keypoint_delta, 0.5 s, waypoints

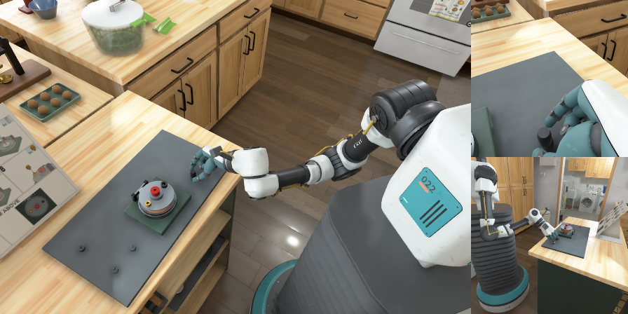R -81 759 553, -61 77 -20, -31 0 95, 16, tips 15 25 124, 15 69 126, 6 44 74, -10 40 66, -21 39 60. Camera 798, 4 77 63, 100 -6 0

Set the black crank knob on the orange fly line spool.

R500500500497500512504500489t500507500i500489500m500500500r500500500l500500500
